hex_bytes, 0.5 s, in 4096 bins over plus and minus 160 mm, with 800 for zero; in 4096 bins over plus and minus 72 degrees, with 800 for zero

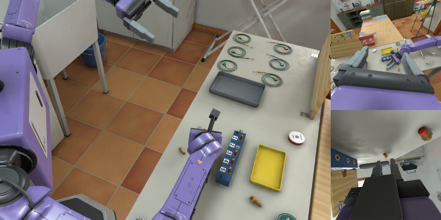R 142 747 622, 14 59 80, -98 0 17, 26. L -2 394 694, 80 32 -51, -60 32 -73, 94. Camera 786, 1 72 69, 100 -1 0

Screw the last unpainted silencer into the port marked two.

8107FA8167DF8017E8B808007FF7FF800800800000
